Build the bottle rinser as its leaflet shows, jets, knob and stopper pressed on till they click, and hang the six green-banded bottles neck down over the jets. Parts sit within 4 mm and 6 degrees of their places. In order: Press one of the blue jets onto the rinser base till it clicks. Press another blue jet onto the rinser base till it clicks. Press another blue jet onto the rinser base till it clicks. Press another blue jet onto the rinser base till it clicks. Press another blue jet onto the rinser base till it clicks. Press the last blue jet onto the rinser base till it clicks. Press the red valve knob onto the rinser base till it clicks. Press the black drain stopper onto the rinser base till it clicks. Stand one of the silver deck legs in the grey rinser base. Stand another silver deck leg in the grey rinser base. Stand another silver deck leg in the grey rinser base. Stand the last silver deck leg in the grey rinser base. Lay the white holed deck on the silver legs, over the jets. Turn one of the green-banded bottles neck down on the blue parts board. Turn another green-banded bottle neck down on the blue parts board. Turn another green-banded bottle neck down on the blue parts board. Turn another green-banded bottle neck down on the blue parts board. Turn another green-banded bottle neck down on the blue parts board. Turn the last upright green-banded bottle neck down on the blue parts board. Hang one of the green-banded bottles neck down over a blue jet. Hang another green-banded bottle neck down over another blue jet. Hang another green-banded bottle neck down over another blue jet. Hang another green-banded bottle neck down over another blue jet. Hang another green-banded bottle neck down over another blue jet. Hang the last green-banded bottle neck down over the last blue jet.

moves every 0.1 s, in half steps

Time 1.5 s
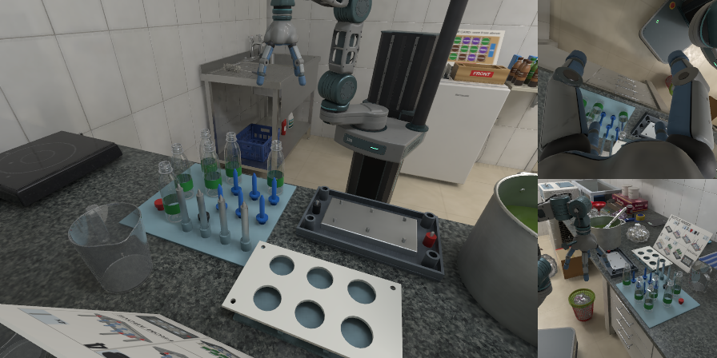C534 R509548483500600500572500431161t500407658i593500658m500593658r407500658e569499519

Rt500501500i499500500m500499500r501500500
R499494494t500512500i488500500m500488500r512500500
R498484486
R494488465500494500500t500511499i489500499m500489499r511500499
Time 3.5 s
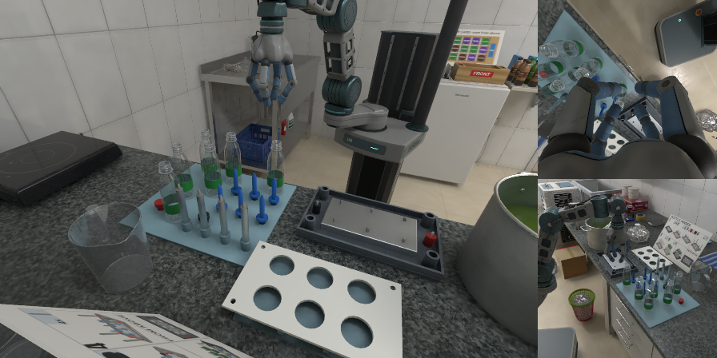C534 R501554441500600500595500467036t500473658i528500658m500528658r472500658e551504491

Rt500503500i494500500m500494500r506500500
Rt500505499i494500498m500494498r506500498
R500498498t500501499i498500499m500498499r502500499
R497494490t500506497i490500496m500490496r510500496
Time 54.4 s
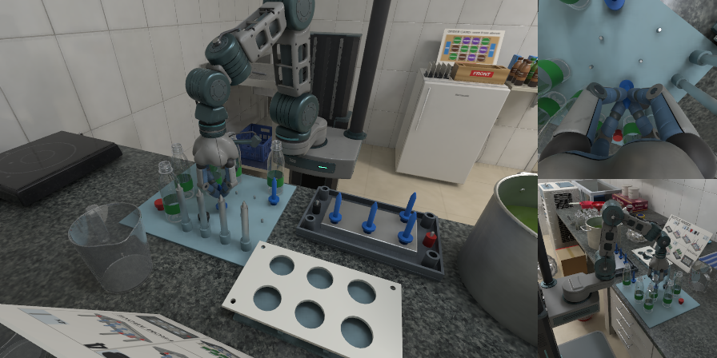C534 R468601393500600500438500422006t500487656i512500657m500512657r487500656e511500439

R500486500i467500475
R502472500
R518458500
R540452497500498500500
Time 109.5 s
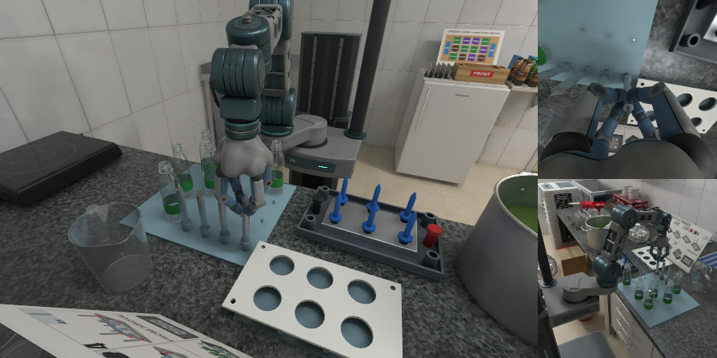C534 R488585360500600500555500417009t500488656i514500657m500516656r486500657e501504430

R566450492t500518489i472500480m500471481r529500480
R603472485502502500500t500520488i469500477m500468478r532500477
R625486483t500521487i467500476m500467477r534500476
R631488482500502500500
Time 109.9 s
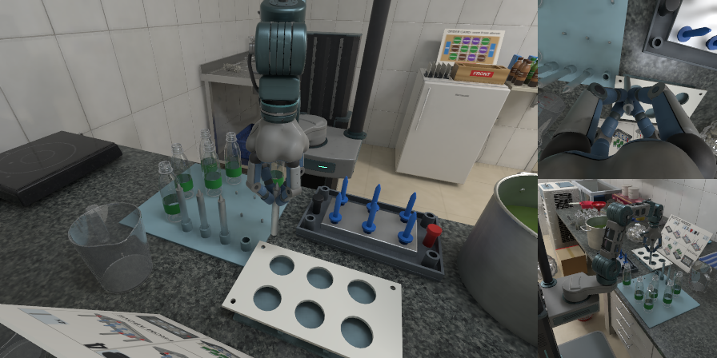C534 R507578357500600500554500416009t500488656i514500657m500516656r486500657e509503429

R631488486
R633488484500502500500
R633488482e551508472
R633490482500502498500
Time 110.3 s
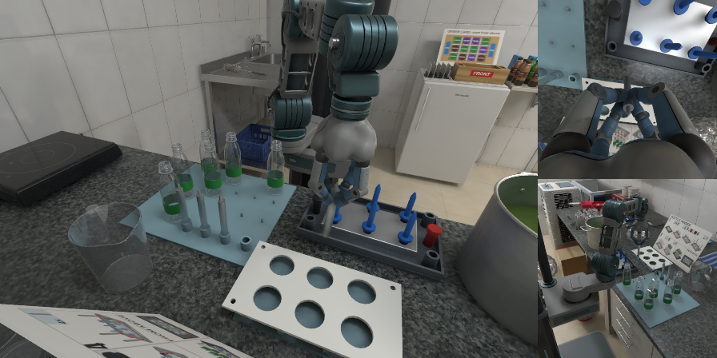C534 R535575354499600500553500415009t500488656i514500657m500516656r486500657e521504424

R631490484500502498500
R631488484500502500500
R631488484500502500500
R627490484
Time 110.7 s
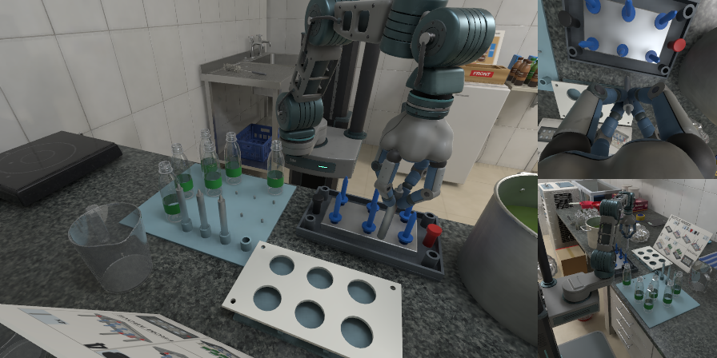C534 R562573350499600500552501414009t500488656i514500657m500516656r486500657e535506417

R615490484500502498500
R601494486
R575508491
R554524493
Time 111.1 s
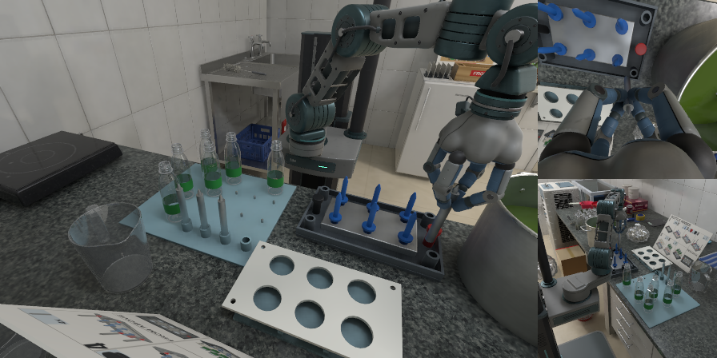C534 R584573348500600501551501414009t500488656i514500657m500516656r486500657e549511410

R528528497
R508524499
R498514500
R498506500
